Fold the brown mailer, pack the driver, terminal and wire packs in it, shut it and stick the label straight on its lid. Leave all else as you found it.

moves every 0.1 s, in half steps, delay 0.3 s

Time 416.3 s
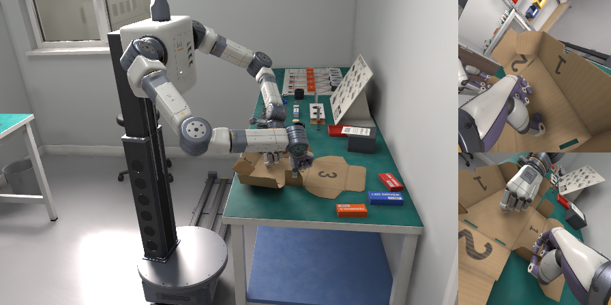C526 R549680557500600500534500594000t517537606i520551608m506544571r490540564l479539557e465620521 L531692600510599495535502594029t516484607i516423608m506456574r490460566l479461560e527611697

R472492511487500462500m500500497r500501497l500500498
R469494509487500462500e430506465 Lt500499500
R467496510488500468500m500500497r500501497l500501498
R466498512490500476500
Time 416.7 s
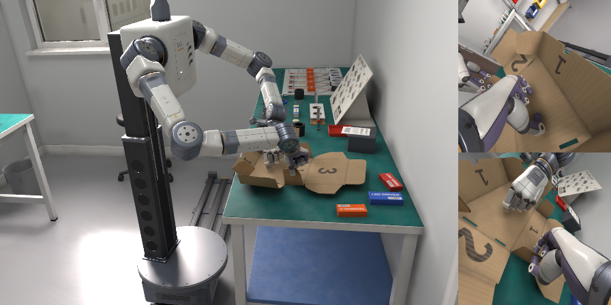C526 R547678558516599494534500594000t517538606i519552608m507544568r490540561l479540555e456622517 L531692600510599495535502594029t516484607i516422608m506456574r490460566l479461560e527611697

R464502512495500487500
R464506512m500501498r500501499l500501499 Li499496503
R464510512
R463514510
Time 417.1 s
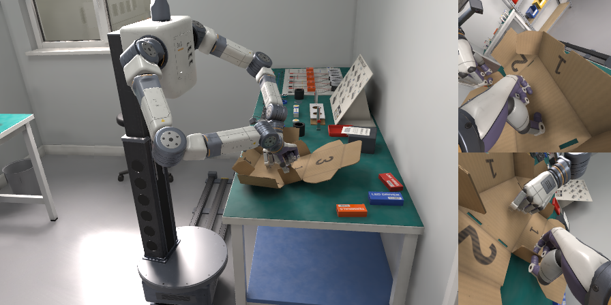C526 R542676560538592486535500594000t517538606i519552608m507544565r490541557l478540552e444623511 L531692599510599495535502594029t516483607i516422608m506456574r490460566l479461560e527611697

R463518510r500501499l500501499 Lt500501500
R463522510
R465526510 Li499496502
R469530509 Lt501501500
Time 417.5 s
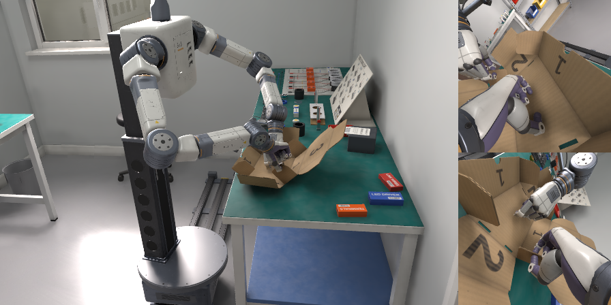C526 R536676563541590486534500594000t517538606i519551608m507545563r490542557l478541551e439623510 L531692600510599494535502594028t516483607i516422608m506456574r490460566l479461560e527611697

R473530508
R477532505
R484528504
R490522500
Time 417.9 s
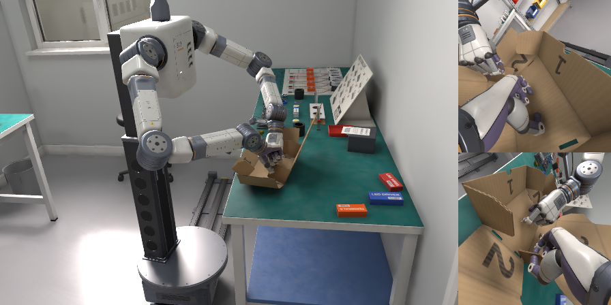C526 R530679565540590486534499594000t518538606i519551608m507545563r490542556l478542551e434624509 L531692599510599495535502594029t516483607i516422607m506456574r490460566l479461560e527611697

hold
R500512498
hold
Li499496503
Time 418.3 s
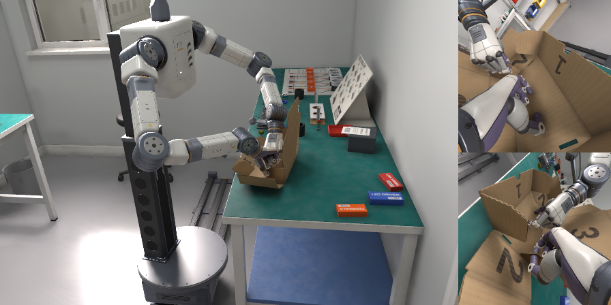C526 R526682566540590486534500594000t518537606i519551608m507545563r490542556l478542551e431626510 L531692599510599495535501594029t516483607i516422607m506456574r490460566l479461560e527611697

hold
hold
hold
hold
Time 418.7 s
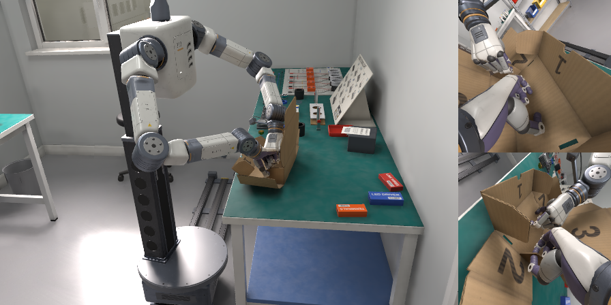C526 R526683566540590486534500594000t518537606i519551608m507545563r490542556l478542551e431626510 L531692599510599495535501594029t516483607i516422607m506456574r490460566l479461560e527611697

hold
L501512504
L503504503t501502500i499497503
L503490503t501502500
L502472502t500501500e512478506
L502448500t499499500i500499500
L503430503498498502500i500502498
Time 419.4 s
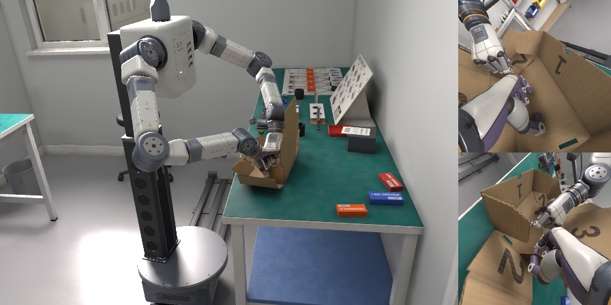C526 R526683566540590486534500594000t518537606i519551608m507545563r490542556l478542551e431626510 L531692600510599495535501594030t516484607i516422608m506456574r490460566l479461560e527611697

L506420515496498509500i501503498
L511420528493500514500i501503498
L516428543488502519500
L518438553483500524500
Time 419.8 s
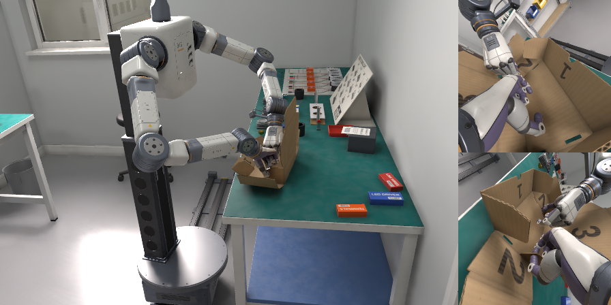C526 R526683566540591486534500594000t518537606i519551608m507545563r490542556l478542551e431626510 L531683600510599495535501594030t516484607i515420609m506456574r490460566l479461560e529606700

L517450556482500527500
L516458550483500524500
L512470536488500519500
L509482522492500512500
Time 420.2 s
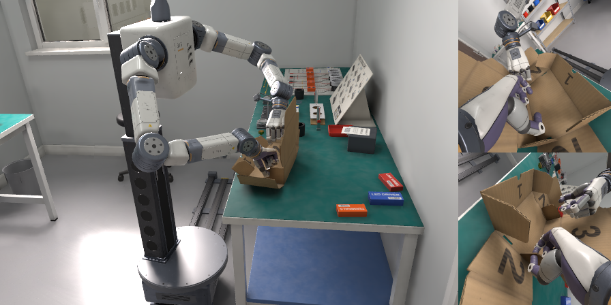C526 R526683566540591486534500594000t518537606i519551608m507545563r490542556l478542551e431626510 L533668608498599488534512593029t516483607i516423608m506456574r490460566l479461560e528601711

L504494509495500507500
L503500503
hold
hold
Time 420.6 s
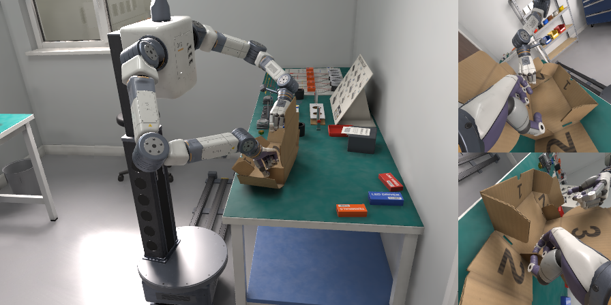C526 R526683566540591486534500594000t518537606i519551608m507545563r490542556l478542551e431626510 L535661615485596479531525592029t516483607i516423607m506456574r490460566l479461560e523601719

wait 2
L502502498
hold
L502502500502500500500
L502502500
hold
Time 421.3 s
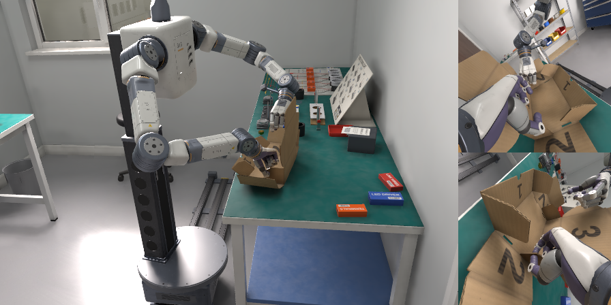C526 R526683566540591486534500594000t518537606i519551608m507545563r490542556l478542551e431626510 L535661616483596478531526591029t516483607i516423607m506456574r490460566l479461560e523601720

hold
Lt504498501i499497502m500500501
Lt528484504i500481507m500501515r500501505l500500501
Lt547464497i502460505m498471546r498491534l500500514
Lt549445483i505444492m497419545r494449554l493478540
